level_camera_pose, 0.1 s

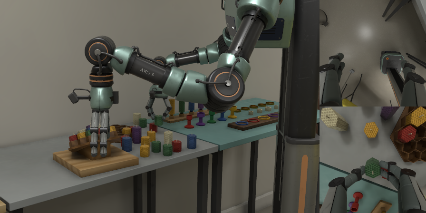R -2 517 2111, 0 100 0, -93 0 36, 28, tips 0 -23 145, 12 22 146, -12 23 146. L -144 360 1190, 0 100 0, 2 0 100, 126, tips 0 75 145, 12 -74 147, -12 -74 147. Base. Camera 608, 0 22 98, 100 -1 0
R500629778500600500407500536028t500500500i500500500m500500500 L464590548500600500502500600126t500500500i500500500m500500500 B500500500

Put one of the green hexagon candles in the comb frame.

R487627778500600501406500535013t500513496i500489497m500489497
